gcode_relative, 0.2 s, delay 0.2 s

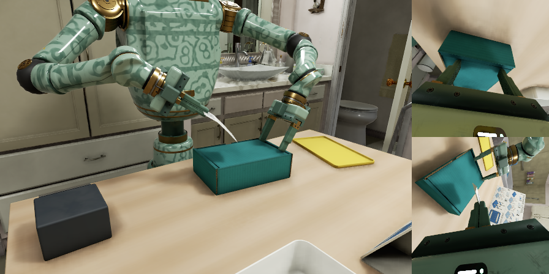R 462 -119 207, 34 78 -53, 21 49 85, 0. L 492 105 90, -4 -47 -88, 99 -11 1, 84. Base. Camera 1047 -460 372, -81 49 -33, 51 86 0

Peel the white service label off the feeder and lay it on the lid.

T1 G91 G1 X1.2 Y25.1 Z-18.8 A0.1 B-0.4 C5.1 S0.0
T2 G91 G1 X0.0 Y0.0 Z0.0 A0.0 B0.0 C0.0 S84.2
